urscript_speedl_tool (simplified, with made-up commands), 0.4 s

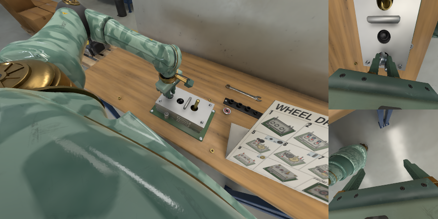R 445 410 -355, 0 100 -1, 77 -1 -64, 110. L 32 421 330, 12 99 12, -68 17 -71, 20. Base. Head 40 60. Camera 539, 0 87 50, 100 0 0

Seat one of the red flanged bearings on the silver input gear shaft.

right: speedl(in_tool([0.000, 0.000, 0.000, 0.00, 0.00, 0.00]), a=5)
right: rq_move(0)
left: speedl(in_tool([0.002, 0.002, 0.002, 0.11, 0.01, 0.14]), a=5)
left: rq_move(209)
set_base([0.000, 0.000, 0.000])
set_head([0.00, 0.00])
